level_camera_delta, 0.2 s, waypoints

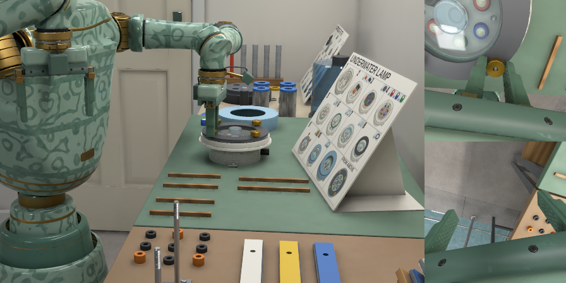R -288 282 1159, -1 100 0, 91 1 41, 110. L 2 414 1522, 0 100 0, -23 0 -97, 24. Base. Camera 1319, 0 28 96, 100 0 0

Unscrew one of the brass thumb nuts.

R500500500 L501498500500439500489 B500500500
